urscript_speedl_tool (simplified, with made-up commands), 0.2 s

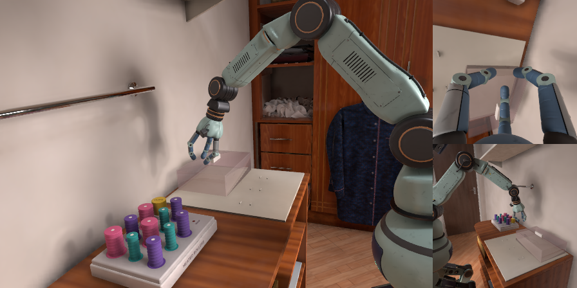R -74 320 993, -36 93 6, -66 -30 68, 36, tips 0 -26 147, 22 13 147, -23 13 147. Base. Camera 486, -2 27 96, 100 7 0

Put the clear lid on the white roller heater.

speedl(in_tool([-0.212, 0.121, 0.009, 0.31, -0.18, -0.54]), a=5)
rq_move(190)
set_thumb([0.000, 0.000, 0.000])
set_index([0.000, 0.000, 0.000])
set_middle([0.000, 0.000, 0.000])
set_base([0.000, 0.000, 0.00])
